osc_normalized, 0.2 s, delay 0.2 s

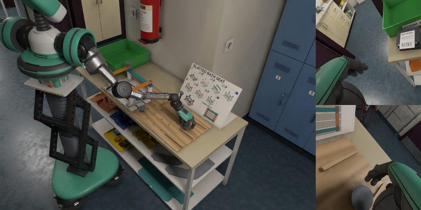R 206 -762 50, 0 1 -100, -14 -99 -1, 62, tips 15 8 124, 24 85 126, 6 85 125, -10 40 66, -22 39 60. L 329 379 331, 0 0 -100, -100 -1 0, 96, tips 15 12 123, 21 -106 124, 4 -106 125, -13 -107 122, -28 -104 102. Base. Camera -978 -984 1220, 72 26 -65, 35 -94 2

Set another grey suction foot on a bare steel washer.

[-0.002, 0.005, -0.028, 0.000, 0.000, 0.000, -0.29, 0.000, 0.000, 0.000, 0.000, 0.000, 0.000, 0.000, 0.000, 0.000, 0.000, 0.000, 0.000, 0.000, 0.000, 0.000, 0.000, 0.000, 0.000, 0.000, 0.000, 0.000, -1.00, 0.000, 0.000, 0.000, 0.000, 0.000, 0.000, 0.000, 0.000, 0.000, 0.000, 0.000, 0.000, 0.000, 0.000, 0.000, 0.000, 0.000, 0.000]
